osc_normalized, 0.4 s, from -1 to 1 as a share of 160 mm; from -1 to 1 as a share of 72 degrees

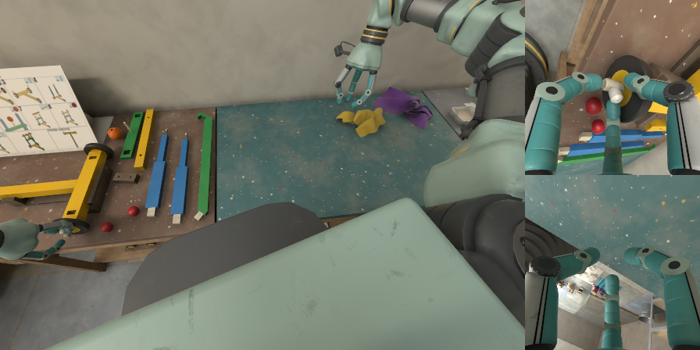R 471 -463 241, -25 23 -94, -27 -95 -16, 32, tips 0 -25 147, 21 12 147, -21 12 147. L 438 467 69, 31 -11 -94, 69 71 14, 30, tips 0 23 147, 18 -11 146, -21 -11 147. Base. Camera 88 -25 647, 48 -19 -86, -37 -93 0

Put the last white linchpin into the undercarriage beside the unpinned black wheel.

[0.000, 0.000, 0.000, 0.000, 0.000, 0.000, 0.54, 0.000, 0.000, 0.000, 0.000, 0.000, 0.000, 0.000, 0.000, 0.000, -0.028, -0.005, 0.034, 0.000, 0.000, 0.000, 0.53, 0.000, 0.000, 0.000, 0.006, 0.000, 0.003, 0.000, 0.000, 0.000, 0.000, 0.000, 0.000]
